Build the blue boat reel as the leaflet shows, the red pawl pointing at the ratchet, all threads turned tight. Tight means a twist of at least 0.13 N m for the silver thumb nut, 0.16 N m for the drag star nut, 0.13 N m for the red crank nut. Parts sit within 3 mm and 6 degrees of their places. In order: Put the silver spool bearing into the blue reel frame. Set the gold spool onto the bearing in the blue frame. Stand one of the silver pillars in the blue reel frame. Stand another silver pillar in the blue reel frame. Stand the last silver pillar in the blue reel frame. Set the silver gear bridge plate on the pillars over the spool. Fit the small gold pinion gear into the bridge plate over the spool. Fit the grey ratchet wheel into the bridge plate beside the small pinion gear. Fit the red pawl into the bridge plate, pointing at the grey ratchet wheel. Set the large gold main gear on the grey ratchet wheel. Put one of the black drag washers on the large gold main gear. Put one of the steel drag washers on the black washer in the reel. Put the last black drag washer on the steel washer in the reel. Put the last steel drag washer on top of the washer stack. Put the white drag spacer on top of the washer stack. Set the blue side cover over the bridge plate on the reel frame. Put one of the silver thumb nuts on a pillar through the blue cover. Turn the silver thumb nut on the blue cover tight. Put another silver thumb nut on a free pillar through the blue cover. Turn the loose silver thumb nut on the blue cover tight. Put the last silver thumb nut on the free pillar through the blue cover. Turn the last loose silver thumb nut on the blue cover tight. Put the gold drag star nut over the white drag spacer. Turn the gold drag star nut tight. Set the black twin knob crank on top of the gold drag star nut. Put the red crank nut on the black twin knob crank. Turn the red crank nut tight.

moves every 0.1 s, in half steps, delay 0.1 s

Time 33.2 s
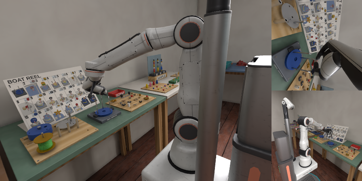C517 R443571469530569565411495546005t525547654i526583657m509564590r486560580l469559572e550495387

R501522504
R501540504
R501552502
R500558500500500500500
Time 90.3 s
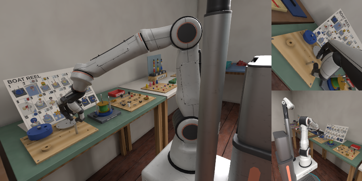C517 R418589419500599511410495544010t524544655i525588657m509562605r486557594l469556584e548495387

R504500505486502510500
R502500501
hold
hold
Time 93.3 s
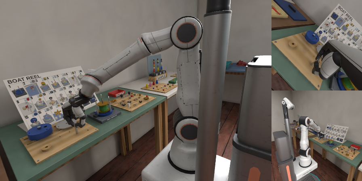C517 R417597418494600502411494544000t525551654i526579656m509562595r486558585l470558577e546495387

R502484501m500500496r500501496l500501497
R501470502
R501452504m500501497r499501497l500501498
R505438509500498500500
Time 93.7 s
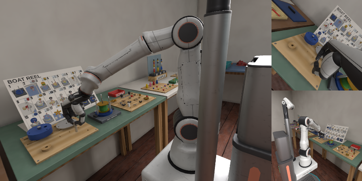C517 R417591418494600502411494544000t525551654i526579657m509562590r486559581l469559573e549495387

R508420520500492500500m500502499r499502498
R512412534500488500500
R519414551500482500500
R524424564499478498500
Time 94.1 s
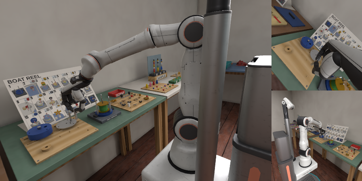C517 R420574425494600502407493536000t525551654i526579657m509564589r485560579l469560573e554495385

R525434576500476500500
R526448580500474500500
R530460587499470498500
R532466591499468498500
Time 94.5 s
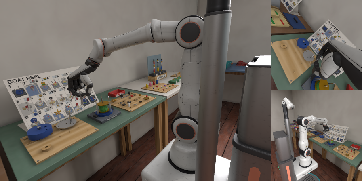C517 R425561442493600500402493517000t525551654i526579657m509564589r485560579l469560573e550495387

R533476595500468500500
R533484596500468500500
R535492600499468498500
R533500596499468498500
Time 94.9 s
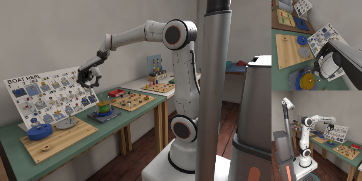C517 R432557463493600498401493492000t525551654i526579657m509564589r485560579l469560573e541496397

R531512589499470498500
R529522581499472498500
R521530554501482498500
R511530528501490498500
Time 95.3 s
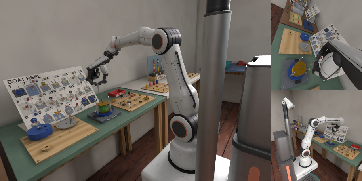C517 R437561479493600496404492473000t525551654i526579657m509564589r485560579l469560573e533500412

R504518507
hold
hold
hold
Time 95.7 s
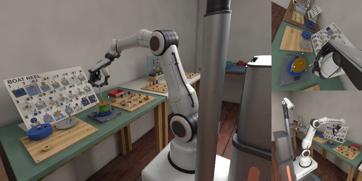C517 R438563480494600497405493471000t525551654i526579657m509564589r485560579l469560573e532501413

hold
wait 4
R503498497
hold
hold
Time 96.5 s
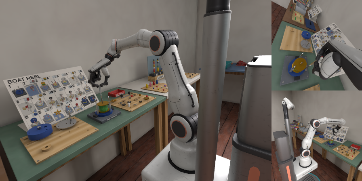C517 R438563480494600497404493471000t525551654i526579657m509564589r485560579l469560573e532501413

hold
R502500499
R502504499498500501500
R502508499
R502510499
R501510498
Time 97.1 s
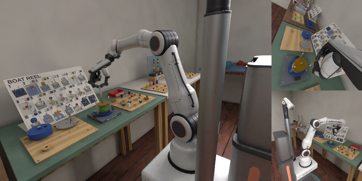C517 R438565480494600496404493471000t525551654i526579657m509564589r485560579l469560573e532501413

R501508498
R502506499
hold
hold
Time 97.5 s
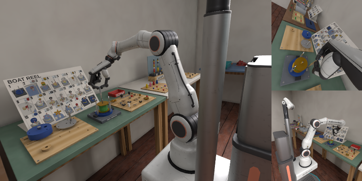C517 R438567480494600496404493471000t525551654i526579657m509564589r485560579l469560573e532501414

hold
R503516497
R501536498
R501546498
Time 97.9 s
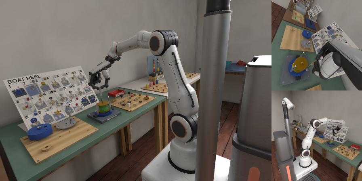C517 R438569480494600496404493471000t525551654i526579657m509564589r485560579l469560573e532501414

R502548499
R502550499
R502550499
R503550497
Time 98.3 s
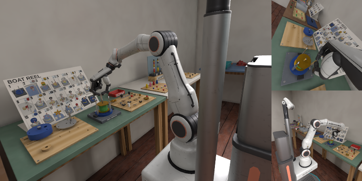C517 R438580480494600496404493471000t525551654i526579657m509564589r485560579l469560573e531502415

R501546498
R502536499
R502524499t500504498i501496498
R502510499t500501499i500499499
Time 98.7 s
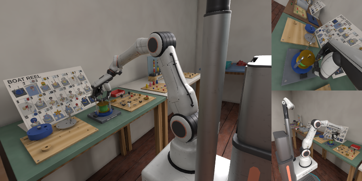C517 R438590480494600496404493471000t525551654i526579657m509564589r485560579l469560573e530503416

Rt500499500i500501500
Ri500501500
Rt501498500i500502500
Rt501497500i500502500
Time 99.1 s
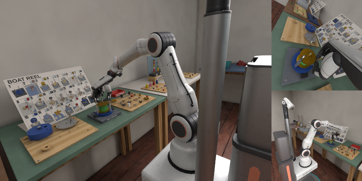C517 R438591480494600496404493471001t524550654i526580657m509564589r485560579l469560573e530503416

Rt500494501i499507500m500499502r500499502l500499502
Rt500496500m500499508r501496504l499500504
Rt499498500m500497511r500498508l500498505
Rt500501500m500498510r500499506l502497508
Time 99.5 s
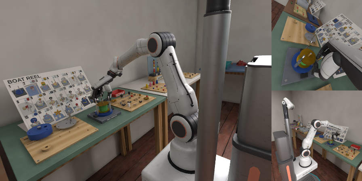C517 R438591480494600496404493471009t525544655i525587657m509563595r486558583l468559575e530503416

Rm500500507r500500504l502497505
Rm500500503r500500503l501498504
Rm500501503r500500503l500500503
Rr500500503
